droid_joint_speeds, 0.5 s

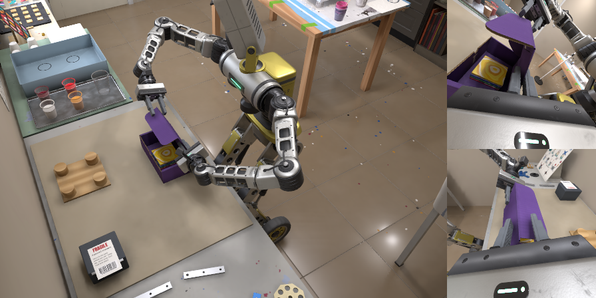R joints 103 61 -104 114 -26 35 -84, 422 -64 204, 10 93 -36, 96 1 27, 38. L joints 91 62 -107 109 -5 45 -79, 394 83 144, -6 -98 -20, -92 -2 38, 7. Torso joints 318. Base. Camera 762 1053 1196, -34 -60 -72, -87 49 0

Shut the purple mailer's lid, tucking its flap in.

[-0.02, 0.02, -0.01, 0.03, -0.01, -0.03, -0.01, 0.67, 0.00, 0.00, 0.00, 0.00, 0.00, 0.00, 0.00, 1.00, 0.000, 0.000, 0.000, 0.000]
